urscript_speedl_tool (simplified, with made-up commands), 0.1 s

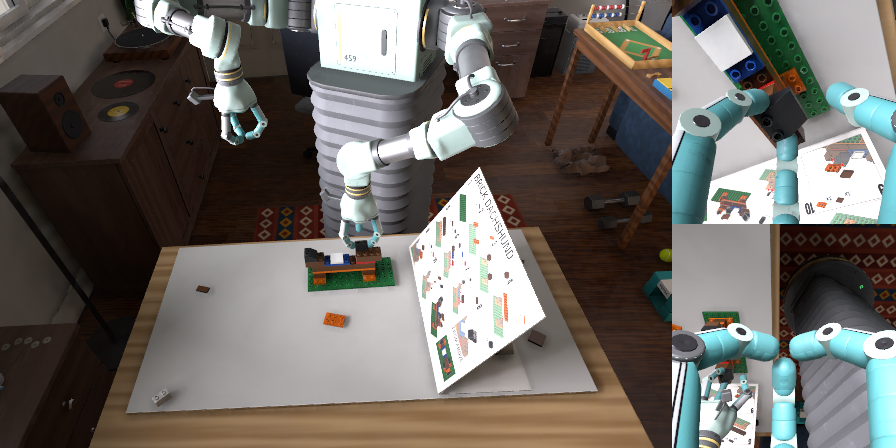R -252 565 915, 0 100 0, 46 0 89, 10, tips 0 -13 133, 11 7 133, -11 6 133. L 20 783 776, 2 100 -2, -5 3 100, 44, tips 0 43 146, 21 -9 150, -22 -9 150. Base. Camera 906, -4 68 73, 100 5 0

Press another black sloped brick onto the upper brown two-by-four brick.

right: speedl(in_tool([0.000, 0.000, 0.000, 0.00, 0.00, 0.00]), a=5)
right: rq_move(237)
right: set_thumb([0.000, 0.000, 0.000])
right: set_index([0.000, 0.000, 0.000])
right: set_middle([0.000, 0.000, 0.000])
left: speedl(in_tool([-0.003, 0.000, 0.023, 0.00, 0.00, 0.00]), a=5)
left: rq_move(204)
left: set_thumb([0.000, 0.000, 0.000])
left: set_index([0.000, 0.000, 0.000])
left: set_middle([0.000, 0.000, 0.000])
set_base([0.000, 0.000, 0.00])
